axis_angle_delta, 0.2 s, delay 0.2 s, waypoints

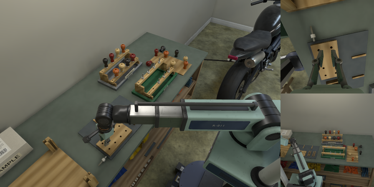R 598 370 938, 13 11 -99, 98 -18 11, 24. Base. Camera 210 593 1732, 40 -55 -74, -81 -58 -1

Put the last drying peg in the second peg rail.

position: -3.0 8.2 -2.2; rotation: -0.83 0.44 0.35 16.3
base: 0.0 0.0 0.0
